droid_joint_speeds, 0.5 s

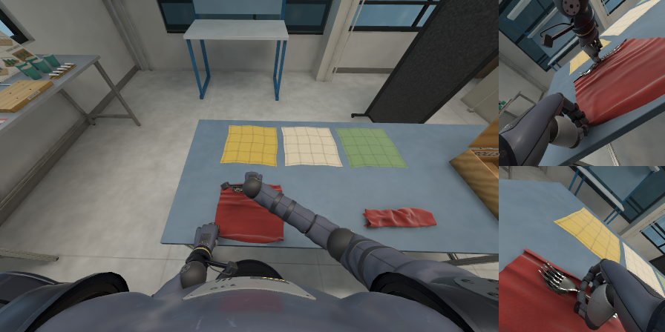R joints 23 9 -57 87 -8 -72 62, 500 0 14, 0 0 -100, 100 -3 0, 0, tips 18 37 106, 19 52 108, 7 44 65, -10 42 58, -22 41 53. L joints -33 26 -36 123 -43 -50 61, 283 132 19, 21 0 -98, -98 2 -21, 0, tips 15 -43 122, 21 -56 125, 4 -55 124, -13 -52 122, -28 -54 109. Torso joints 834. Base. Head 0 54. Camera 123 0 716, 58 0 -81, 0 -100 0

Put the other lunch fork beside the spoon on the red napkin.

[0.00, 0.00, 0.00, 0.00, 0.00, 0.00, 0.00, 0.94, -0.001, -0.021, 0.004, -0.003, 0.022, 0.004, 0.000, 0.000, 0.003, 0.000, 0.000, 0.002, 0.000, 0.000, 0.000, 0.00, 0.00, 0.00, 0.00, 0.00, 0.00, 0.00, 1.00, 0.000, 0.000, 0.000, 0.000, 0.000, 0.000, 0.000, 0.000, 0.000, 0.000, 0.000, 0.000, 0.000, 0.000, 0.000, 0.000, 0.000, 0.000, 0.000, 0.00, 0.00]
